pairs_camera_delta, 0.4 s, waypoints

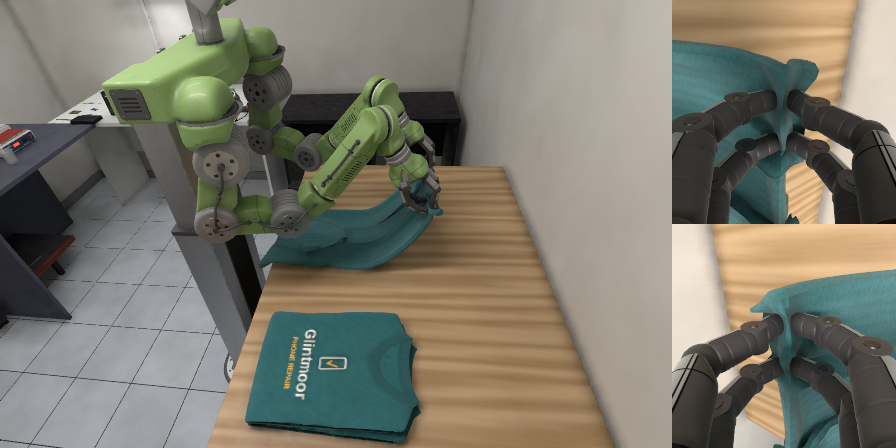R 239 -55 948, 58 67 47, -80 38 46, 1, tips 18 -6 146, 18 11 147, -18 11 146, -18 -7 146. L 262 -171 1085, 58 67 47, 80 -38 -46, 3, tips 18 8 147, 18 -12 145, -18 -9 146, -18 8 147. Base. Camera 809, -7 -76 -64

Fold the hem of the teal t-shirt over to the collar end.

R: position x=-15 y=-8 z=-4 rotation rx=-0.6 ry=+2.1 rz=-2.5 grip=-1 thumb thumb_x=+0 thumb_y=+30 thumb_z=-20 index index_x=+0 index_y=-43 index_z=-31 middle middle_x=+0 middle_y=-41 middle_z=-30 ring ring_x=+0 ring_y=+39 ring_z=-29 | L: position x=-14 y=-8 z=-4 rotation rx=-0.2 ry=+2.1 rz=-2.5 grip=-3 thumb thumb_x=+0 thumb_y=-30 thumb_z=-19 index index_x=+0 index_y=+40 index_z=-26 middle middle_x=+0 middle_y=+41 middle_z=-30 ring ring_x=+0 ring_y=-41 ring_z=-31 | base forward=+0 left=+0 turn_left=+0.0
